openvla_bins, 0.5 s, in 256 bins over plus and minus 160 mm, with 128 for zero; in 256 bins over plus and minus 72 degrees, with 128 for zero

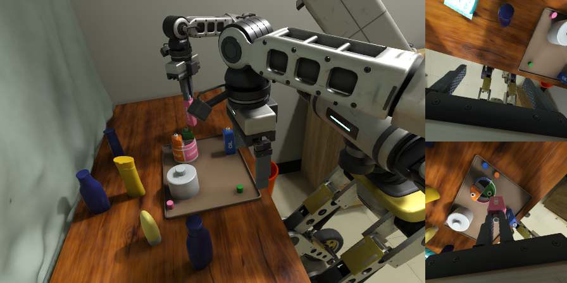R -80 -154 840, 11 81 57, 53 -53 66, 12. L 69 34 471, 11 82 57, -22 -54 81, 110. Base. Camera 585, -11 -82 -57

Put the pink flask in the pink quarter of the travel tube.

111 157 117 136 184 167 18 128 128 128 128 128 128 255 128 128 128
